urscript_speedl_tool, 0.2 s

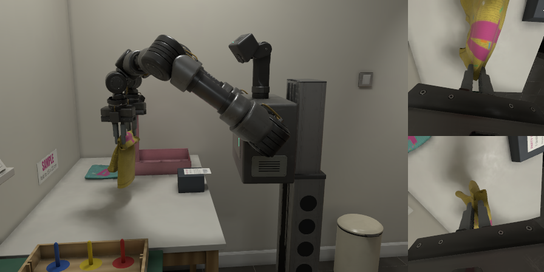R -288 271 1331, -1 100 -7, 100 0 -8, 10. L -300 270 1191, 0 100 7, 100 1 -8, 12. Base. Camera 534, 0 21 98, 100 0 0

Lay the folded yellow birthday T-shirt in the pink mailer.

speedl(in_tool([0.000, 0.000, 0.000, 0.00, 0.00, 0.00]), a=5) # right
rq_move(240) # right
speedl(in_tool([0.003, -0.001, 0.000, 0.00, 0.00, 0.00]), a=5) # left
rq_move(238) # left
set_base([0.000, 0.000, 0.00])
